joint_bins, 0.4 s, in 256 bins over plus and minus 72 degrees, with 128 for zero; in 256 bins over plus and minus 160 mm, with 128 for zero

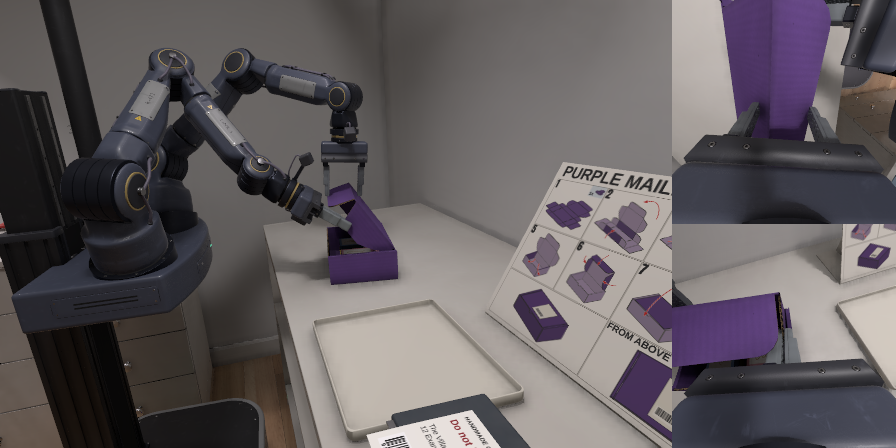R joints -72 70 -65 129 -3 -27 56, 503 -126 139, 82 -13 -56, -18 -98 -3, 2. L joints -20 53 13 66 -27 78 -59, 527 -4 189, -9 1 -100, -99 14 9, 70. Torso joints 510. Base. Camera 355 -976 387, 14 95 -28, 98 -17 -8

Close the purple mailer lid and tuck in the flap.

128 128 128 128 128 128 128 37 128 128 128 129 128 127 128 160 128 128 128 128
